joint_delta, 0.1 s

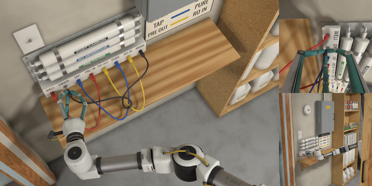R joints 76 -15 -87 50 -9 -79 124, 865 162 875, 93 -25 -28, 11 -52 85, 9, tips 0 -9 198, 9 6 198, -11 7 200. Torso joints 219. Base. Camera 234 211 2092, 37 -21 -90, -49 -87 0

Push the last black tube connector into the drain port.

R499499500500499498501510t500520492i475485488m528483486 B500500500
